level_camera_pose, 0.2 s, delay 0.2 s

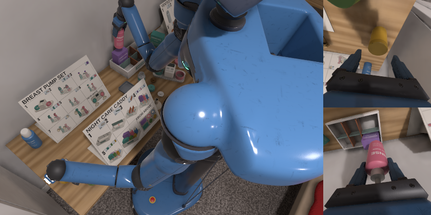R -166 800 1035, -25 94 22, -59 3 -81, 56. L -373 1012 282, -33 91 24, -58 0 -81, 84. Base. Camera 1131, 9 83 55, 99 -10 0
R459700509475594522441503419056 L407753321467591524442500419084 B500500500

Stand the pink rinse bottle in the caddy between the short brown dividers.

R466708531481597515442501419050
